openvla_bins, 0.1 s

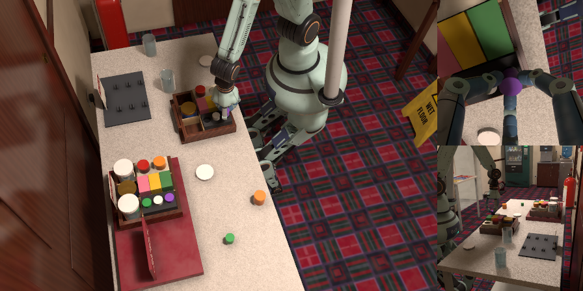R 25 -130 1484, 2 45 89, 83 49 -26, 22, tips 0 -18 146, 17 10 146, -17 10 146. Base. Camera 1260, 0 -55 -83

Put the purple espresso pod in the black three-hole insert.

128 129 128 127 128 128 13 128 128 128 128 128 128 128 128 128 128 128 128
